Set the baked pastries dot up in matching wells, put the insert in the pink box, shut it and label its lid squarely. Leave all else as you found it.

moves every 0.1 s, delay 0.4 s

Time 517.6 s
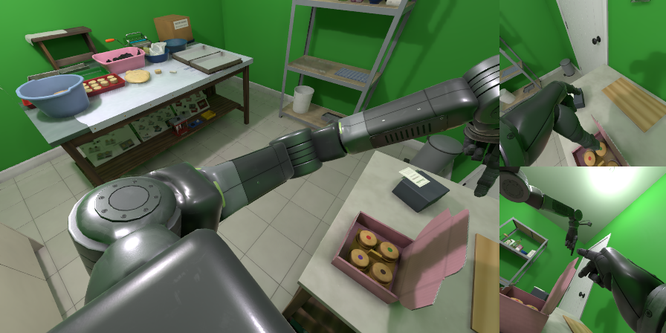C547 R575623253557522579513402518000t534588594i516553626m506543578r490540566l478538562e512616144 L620576314522593471420501440072t515512623i516394624m506456574r490460566l478461560e525575331 E549546

Rt494487501i495512503 E492501
Ri495513503 E470501
Rt494487502i494514503 E438502
Rt494486502i493519506 E405503
Rt497494500 E378504
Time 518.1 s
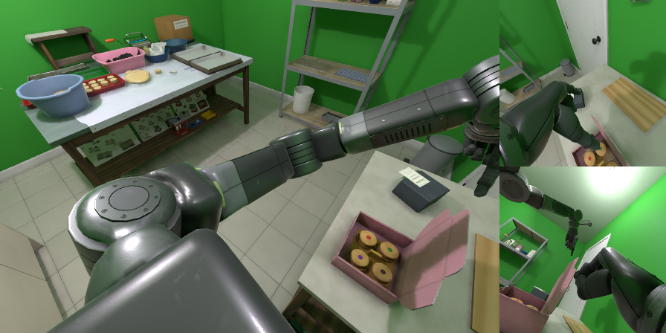C547 R575623254556522580513402518000t531555581i520535619m506544574r490540566l478538560e513616144 L619576315523593471420501440072t515512623i516394624m506456574r490460566l478461560e525575331 E549546

Rt497498499i497503501 E362505
Rt498500498i498500500 E357505
Rt498501498 E364505
Ri498498500 E384504
Rt499501499i499498500 E414503
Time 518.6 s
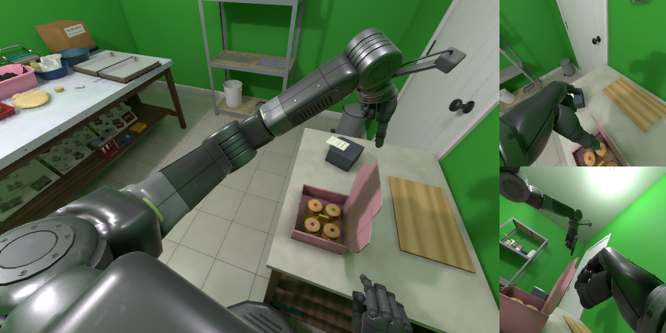C548 R554623287511522597503402522000t525542583i517551623m506544574r490540566l478538560e553615161 L564575362534593485459501409072t515512623i516394624m506456574r490460566l478461560e473575331 E520547

Rt499501500i499498500
Rt499501500i499498500
hold
Ri500499500
Ri500499500
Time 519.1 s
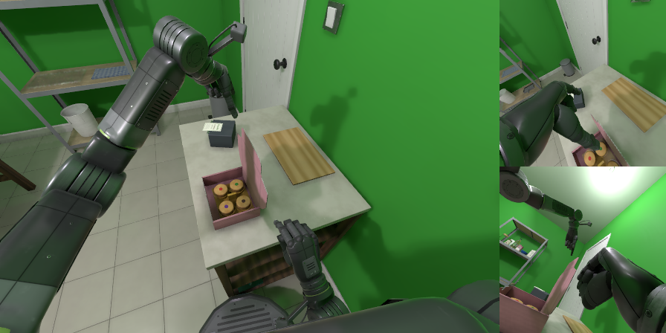C549 R514622308456522587490402520000t523543581i517550624m506544574r490540566l478538560e582615202 L481575376536593506516501401072t515512623i516394624m506456574r490460566l478461560e423574300 E487549

Rt499500499i500498500
Ri500498500
Ri501497499
Ri500500501
hold
hold
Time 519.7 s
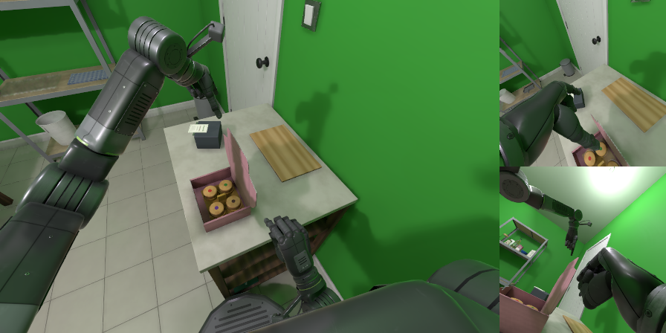C549 R512622309454522586490402520000t521544580i517547624m506544574r490540566l478538560e583615204 L477575375536593507518501402072t515512623i516394624m506456574r490460566l478461560e421574298 E485549

hold
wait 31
Re510500507
Re520500516
Re526500522
Re526500525
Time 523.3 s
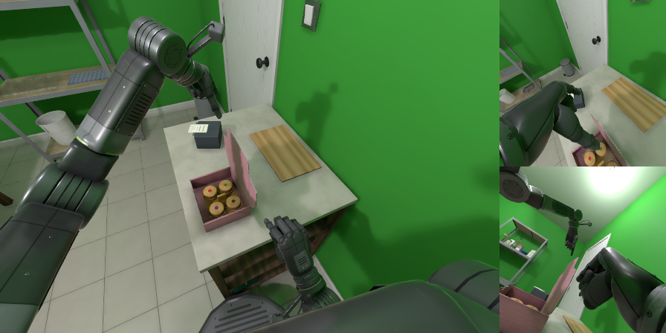C549 R512622309454522586490402520000t521544580i518547624m506544574r490540566l478538560e583615204 L477575375536593507518501402072t515512623i516394624m506456574r490460566l478461560e421574298 E485549

Re525500526
Re524499529
Re523498531
R499500503500499500500e518498528 L500505499
R500501508500497500500e511500522 L501515499
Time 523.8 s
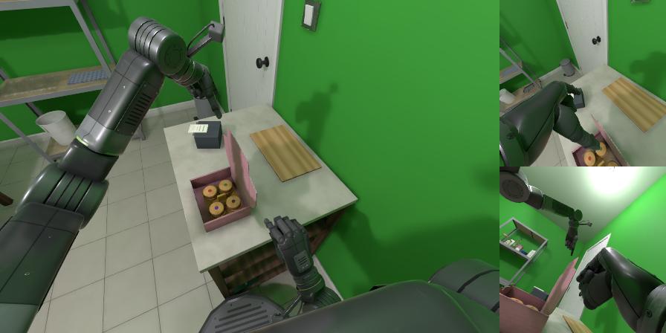C549 R512622308454522586490402520000t521544580i518547624m506544574r490540566l478538560e595615215 L477575375536593507518501402072t515512623i516394624m506456574r490460566l478461560e421574298 E485549

R501502514500496500500e508501520 L502526498
R501502519500494499500e508501522 L503534498
R500503522500493499500e508501527 L505538497500499499500
R500504525500492500500 L505540497
R498503525500493500500 L505541497
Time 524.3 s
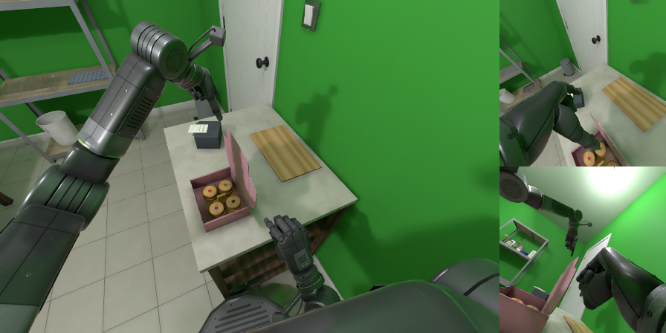C549 R512623311452522585490402519000t521544580i518547624m506544574r490540566l478538560e603615228 L478579375536593507518501402072t515512623i516394624m506456574r490460566l478461560e420578297 E485549

R495501522500496500500 L504540498
R491500518500498500500 L505537497
R490500514 L505534497
R491499511 L505528498500499500500
R492499509 L506522498
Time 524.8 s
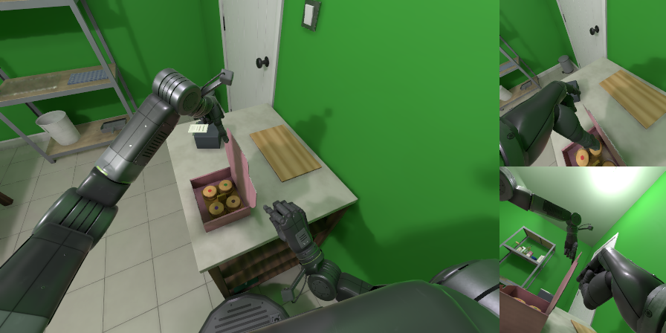C549 R512625323442522578487402518000t521544580i518547624m506544574r490540566l478538560e605616241 L481601374537593507519500402072t515512623i516394624m506456574r490460566l478461560e421590291 E485549

R491499503500503500500 L503513498500498500500
R490500496500506500500 L499506498500494500500
R487499492500509500500 L496500497500491500500
R485498492500510499500 L495499496500490500500
R484498494500510499500 L495499496500490500500t501500500
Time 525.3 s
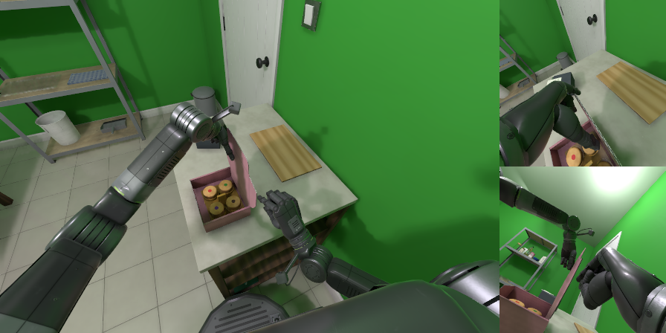C549 R508625329441522578487402517000t521544580i518547624m506544574r490540566l478538560e601620244 L484614373537593508520500402072t515512623i516394624m506456574r490460566l478461560e423597288 E485549

R484499497500510500500 L495499496500489500500t503499500e501501500
R483500500500510500500i499503501 L496499495500489500500t505499501i499500500
R483500502500510500500 L497499494500489500500t507500501i498501500
R483499505500510500500i499504501 L498500491500489500500t508500501
R485499507500510500500 L499500489500488500500t508501500
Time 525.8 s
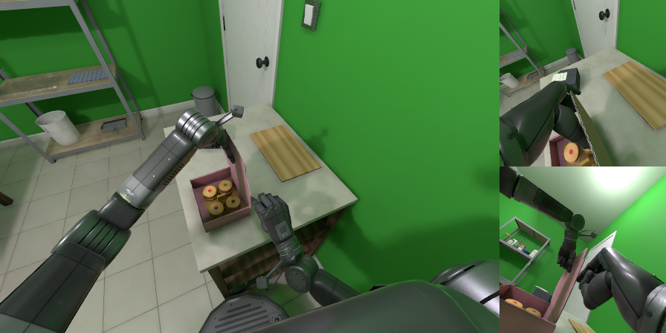C549 R502625327455522586490403520000t521544580i518546624m506544574r490540566l478538560e586627233 L482615372535593513535500406072t511513622i516394624m506456574r490460566l478461560e424599287 E485549

R487499509500510500500i499504501 L501500486500488500500t508503499i498501500
R489500511500510500500e471506502 L504500481500489500500t507505499i497501500
R492499512500509500500e476505506 L507500478500492500500t507506498
R494499511500508500500i499505502 L510501478499497500500i498502500
R497500508500506500500 L508501484i499503501
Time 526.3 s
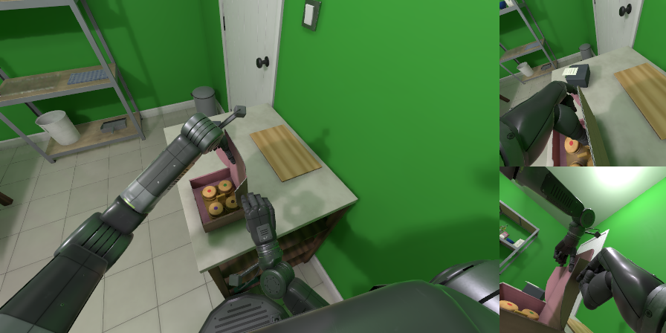C549 R495625329471522593493402521000t521544580i518546624m506544574r490540566l478538560e568631227 L481615368532593520552500415068t513508624i516394623m506456574r490460566l478461560e426601286 E485549

L504500492t501502499i500504501
R501499498500498500500 L499500501t499501500i500505501
R504499491500493500500i499503501 L495499509500498500500t497499501i500506502
R508500487500489500500 L493499515500499500500t497498501i501505502
R511499486500487500500 L494499518500502500500t496498501i501505502
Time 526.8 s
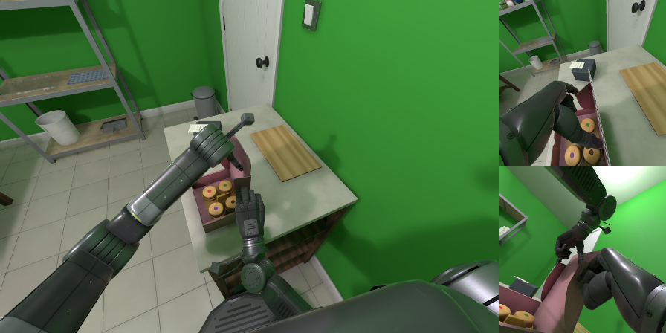C549 R493625334484522596496402522000t521544580i517549625m506544574r490540566l478538560e558633229 L484615360530593522559500419074t521514622i514393623m506456574r490460566l478461560e427604284 E485549

R514499488500487500500 L496500518500506500500i501505501
R516500491500488500500i500499500e540490507 L497500517500509499500
R513500495500491500500i500498499e530491506 L498499512500508499500
R506499498i501497499 Li501499500
L499499501501501500500i500494499
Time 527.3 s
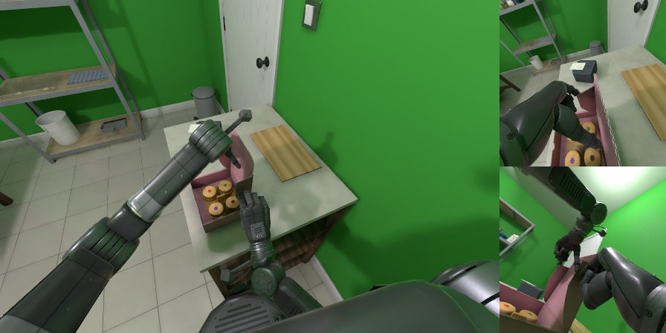C549 R495625329470522593493402521000t521544580i517552626m506544574r490540566l478538560e574630230 L481615365530593521558500418069t516513623i515400625m506456574r490460566l478461560e427602286 E485549

Ri500498499 Li500492498
Ri500499500
Ri500499500
hold
Ri500499500 L499499499
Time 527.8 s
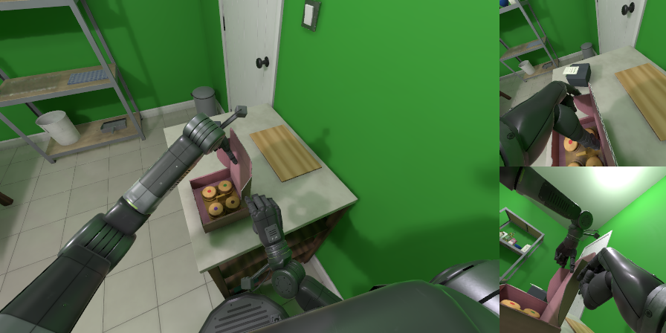C549 R499625327460522589491402520000t521544580i517549625m506544574r490540566l478538560e581628231 L481615369532593519550500414070t515512623i515398625m506456574r490460566l478461560e426601286 E485549

hold
Ri500501500
hold
hold
Ri500502501
hold
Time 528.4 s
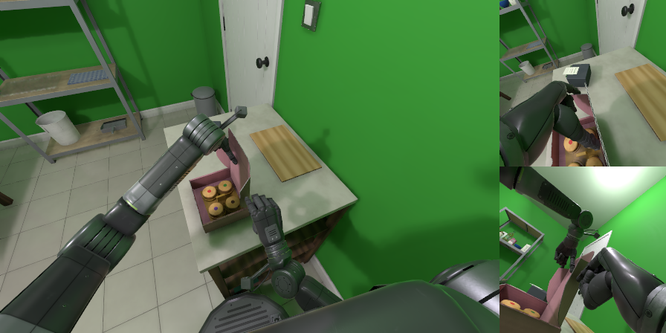C549 R499625327461522589491402520000t521544580i518546624m506544574r490540566l478538560e581628231 L481615369532593519550500414072t515512623i515394623m506456574r490460566l478461560e426601286 E485549

hold
Ri499501500
hold
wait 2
Ri500502501
hold
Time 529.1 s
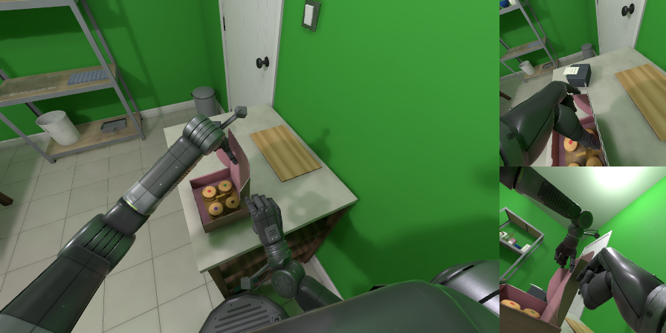C549 R499625327461522589491402520000t521544580i517546624m506544574r490540566l478538560e581628231 L481615369532593519550500414072t515512623i515394623m506456574r490460566l478461560e426601286 E485549

hold
Re507499509
Re515498519
Re519497526
Re519496529
Re517495530
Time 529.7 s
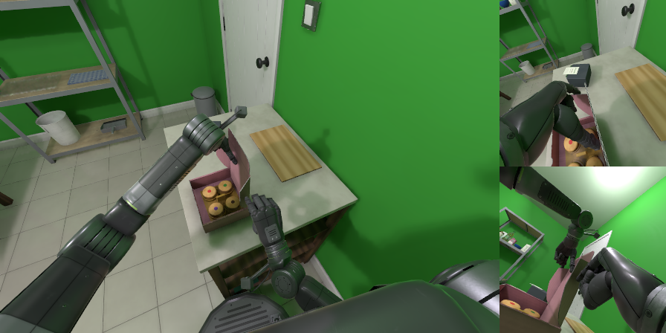C549 R499625327461522589491402520000t521544580i518547624m506544574r490540566l478538560e582628233 L481615369532593519550500414072t515512623i515394623m506456574r490460566l478461560e426601286 E485549

R500497498e513495521 L498496499501500498500
R501494496 L496490499502500494500
R503489495499500499500 L495484499504499489500e489503494
R505485496498501499500 L494479498506499486500
R507481500496501498500 L494478497507498484500
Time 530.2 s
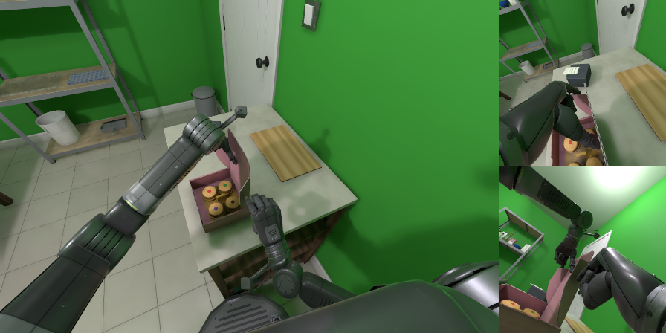C549 R499625327461522589491402520000t521544580i518547624m506544574r490540566l478538560e591626245 L481615369533592519550500414072t515512623i515394623m506456574r490460566l478461560e425601286 E485549

R510479504493501497500 L495481495507498483500e486509487
R512477507492501496500 L498488490507498482500e486513483
R512476508491501496500 L500496486507498482500
R509475510492500497500 L501502483506498482500
R505474512493500497500e496503503 L502502482506498483500
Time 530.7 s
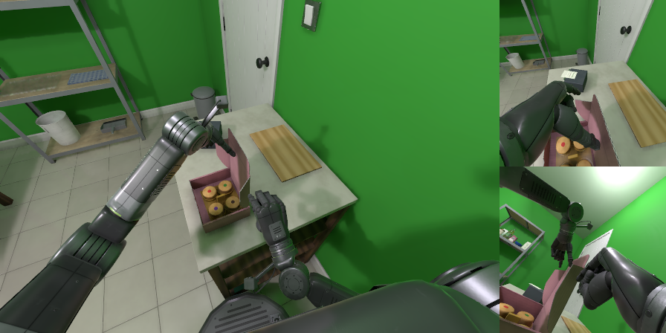C549 R503617326462529588489404526000t521544580i518547624m506544574r490540566l478538560e594624241 L479605369553579529552496415072t515512623i515394623m506456574r490460566l478461560e420604282 E485549

R500475515494500497500e497504520 L502503483507497483500
R496477517494500497500e498504534 L503504483507497483500
R493481517495500498500 L503506485506498484500
R491483516495500498500 L505510487506499485500
R490487514 L506514490506500487500
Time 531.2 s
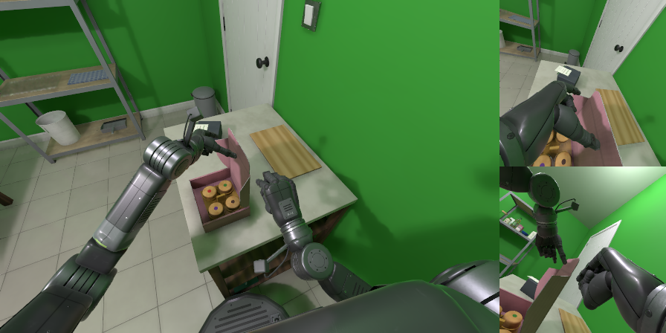C549 R507605332465543583483409539000t521544580i518547624m506544574r490540566l478538560e593624241 L481604361573555540553490416072t515512623i515394623m506456574r490460566l478461560e417616268 E485549

R490491512498499499500 L507516492506500489500
R490496509 L506515493506500490500
R492498507 L506513494505500492500
R491500502 L504510496503500495500
R488501497 L502507499
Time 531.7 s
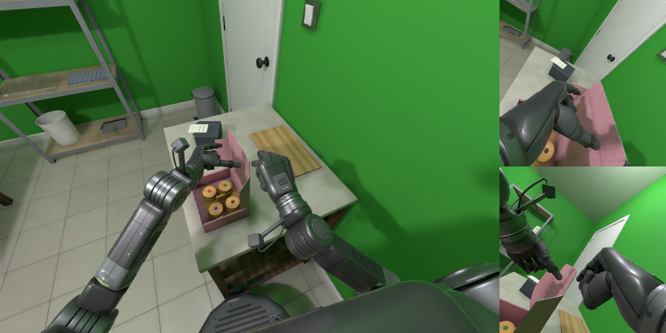C549 R503598339465549580481413545000t521544580i518547624m506544574r490540566l478538560e591626258 L484609355583531545552485416072t515512623i515394623m506456574r490460566l478461560e420626252 E485549

R486503495 L500505500
R486505495 L500505500
R487507494 L500507500
R487509495i499500500e487507489 L500508500e499500498
R487512495 L499509500e499501497
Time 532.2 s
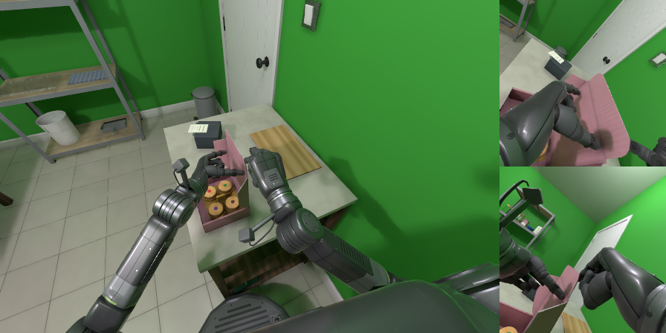C549 R498598340465549580480413545000t521544580i518548625m506544574r490540566l478538560e585628261 L486613353586522547550486415072t516513623i515394623m506456574r490460566l478461560e422629246 E485549

R486516495i500498499 L497510500500499500500t498498500e499501495
R486519495 L493513498
R488520496 L489516496
R491521498 L485520494
R495520499 L482522493
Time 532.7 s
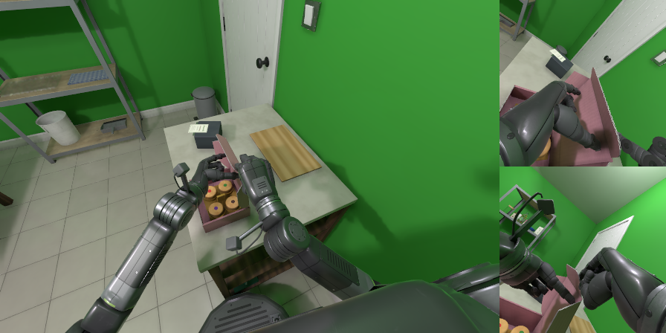C549 R491603337465549580480413545000t521544580i517551626m506544574r490540566l478538560e579631257 L485617353586522547550485415073t516513623i515394623m506456574r490460566l478461560e421629244 E485549

Ri501495499 L479513495499500503500t501501500
R502501502i501495498 L477500497497500506500
R504493504i501494498 L472487500494500510500
R506487504 L466482501492500513500e461476514
R506484502i501494498 L471477504490500515500
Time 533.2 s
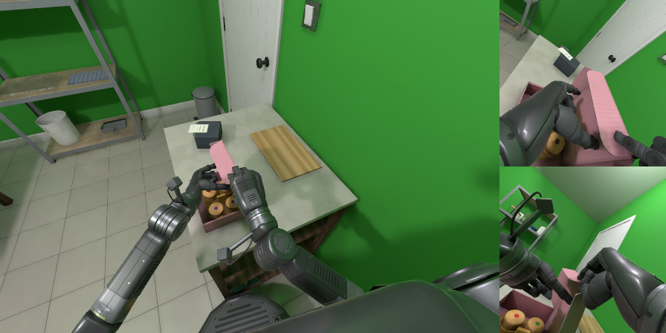C549 R487611336465549580480413545000t521545580i517552626m506544574r490540566l478538560e576632251 L478626350585523547551485415071t514512623i515394623m506456574r490460566l478461560e415629238 E485549

R506481500i501492497 L483475507489500515500
R509484493i501494498 L493473511488500515500
R512489485i501495498 L498472513488500515500
R513494478i500501500e511497480 L500472513488500515500
R513497476i499504501e512497475 L500473512488500515500
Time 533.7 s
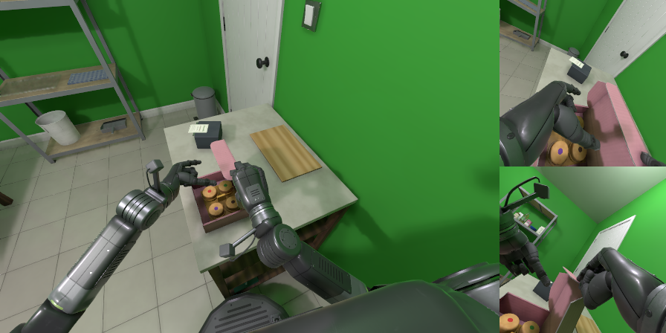C549 R490603336465549580480413545000t521544580i518544623m506544574r490540566l478538560e578631255 L464617351576551541555485418072t515513623i515394623m506456574r490460566l478461560e401618247 E485549

R512501476501501500500i499505502e512495470 L499473513488500515500
R511506477503502501500i500502501 L500473513488500515500
R508512484505503502500 L503476514488500515500e511460542
R503519493507503503500i500501500 L509483514488500515500e515460540
R499521500507504503500i500501500 L517492516489500515500e524464537
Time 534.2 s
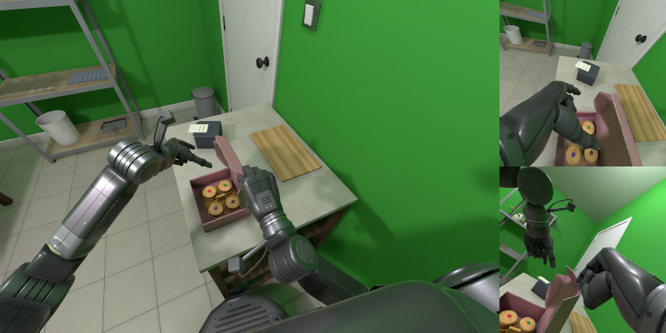C549 R496602326466549580480413545000t521544580i518546623m506544574r490540566l478538560e584629246 L462605357561574530559483421072t515513623i515394623m506456574r490460566l478461560e402604270 E485549

R498522502507504502500i499502501 L527501517489500515500e531464536
R499518502506503502500 L533507517489500514500e534461533
R499516502506503502500 L533509518489500514500e539462529
R499511501505502502500 L527507514492500512500e538473521
R499508501503501501500 L520505510494500509500
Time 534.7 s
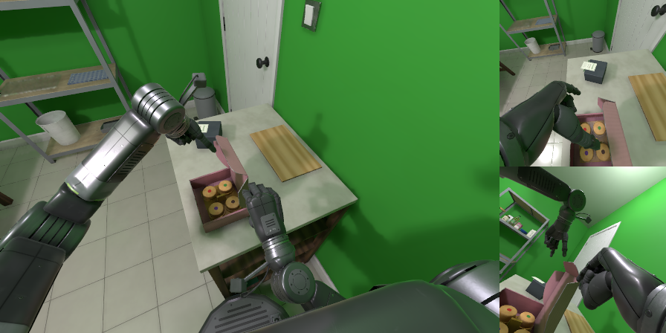C549 R498610322469539587487408537000t521544580i518548624m506544574r490540566l478538560e585628235 L468600364539591512563483424072t515513623i515394623m506456574r490460566l478461560e412585290 E485549

R498504500 L511503505497500505500
R498501499501500500500
hold
hold
hold
